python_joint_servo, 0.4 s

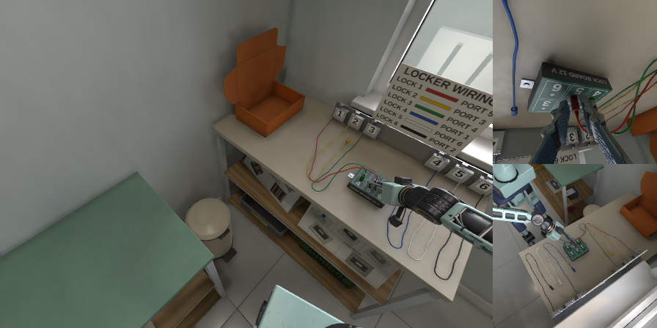R joints 68 86 65 115 -132 30 49, 606 -27 843, 62 28 -73, -41 91 0, 23. Torso joints 409. Base. Camera -14 171 1539, 55 29 -78, 47 -88 0
arm.servo_j([1.180, 1.502, 1.138, 2.015, -2.303, 0.524, 0.858])
arm.gripper.move(0.023)
torso.move(0.409)
base.move(0.000, 0.000, 0.000)

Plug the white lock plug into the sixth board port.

arm.servo_j([1.225, 1.463, 1.150, 2.072, -2.284, 0.524, 0.859])
arm.gripper.move(0.022)
